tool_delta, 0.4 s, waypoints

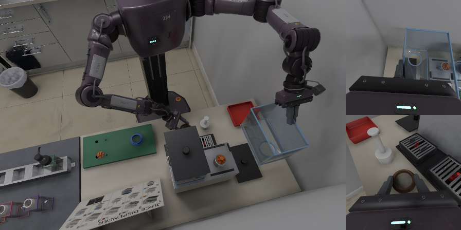R 49 1034 462, 71 66 -24, -32 0 -95, 58. L 428 650 315, 16 79 -60, -97 1 -24, 3. Base. Camera 1068, -2 88 47, 100 2 0

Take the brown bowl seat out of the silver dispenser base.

R492500508500500500517 L500500498499500499497 B500501500
